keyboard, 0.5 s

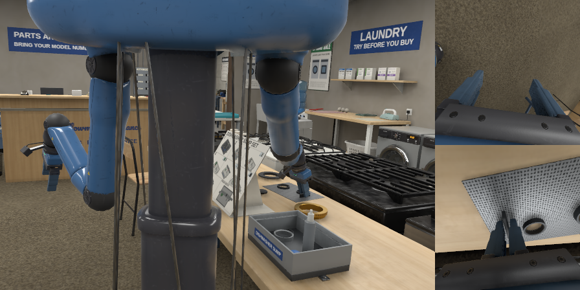R 408 490 1510, 32 93 18, -48 0 88, 12. L -584 374 1209, -28 92 26, -52 -38 77, 86. Base. Camera 510, 1 19 98, 100 -4 0

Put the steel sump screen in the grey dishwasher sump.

R> r14 q1 x12
